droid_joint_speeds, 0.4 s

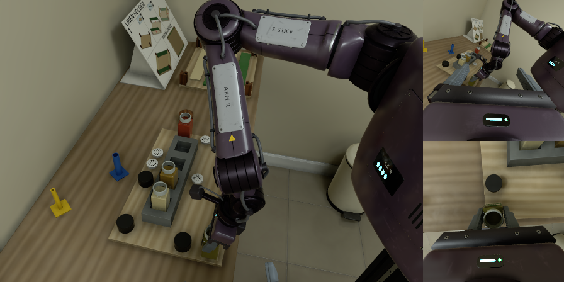R joints 90 33 -128 121 -61 -35 15, 365 -157 81, 27 -10 -96, -34 -94 0, 44. L joints 26 52 -20 113 -67 41 -113, 396 69 370, -18 -97 -16, -89 9 44, 110. Torso joints 821. Camera 473 238 805, -16 -70 -70, -99 16 7

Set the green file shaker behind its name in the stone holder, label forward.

[0.00, 0.25, 0.04, 0.08, 0.01, -0.04, -0.20, 0.69, 0.00, 0.00, 0.00, 0.01, 0.00, -0.01, 0.01, 0.00, -0.001]
